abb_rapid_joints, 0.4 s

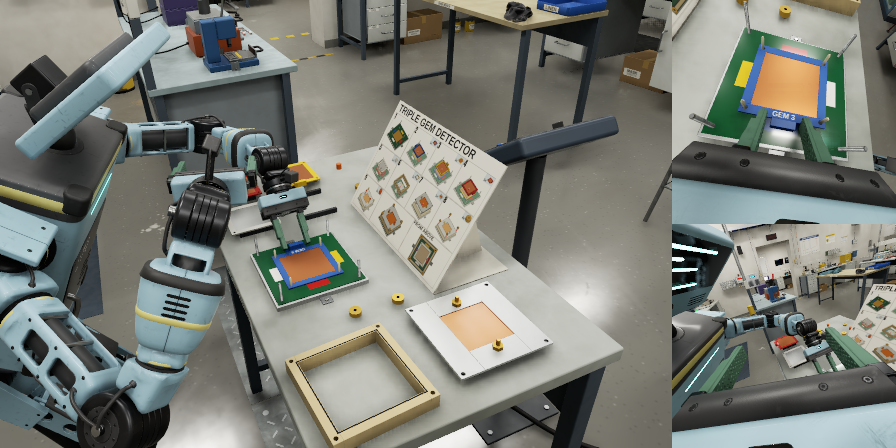R joints 81 43 -14 117 -57 67 -23, 429 -141 335, 2 100 -10, 100 -3 -1, 110. L joints 99 38 -75 102 -92 52 -16, 548 40 34, 20 -68 -71, -96 -28 0, 46. Torso joints 389. Base. Camera 554 -1004 749, 7 84 -54, 99 -12 -5
T_ROB_R: MoveAbsJ [80.7,43.4,-13.8,116.9,-56.9,66.7,-23.3], vmax, fine, tool0;
T_ROB_R: g_MoveTo 110.0;
T_ROB_L: MoveAbsJ [99.3,38.3,-75.0,102.1,-92.5,52.2,-16.3], vmax, fine, tool0;
T_ROB_L: g_MoveTo 45.9;
Set_torso [388.9];
Set_base [0.0,0.0,0.0];

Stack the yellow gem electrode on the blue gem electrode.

T_ROB_L: MoveAbsJ [101.6,38.3,-73.5,102.8,-90.9,54.6,-14.9], vmax, fine, tool0;
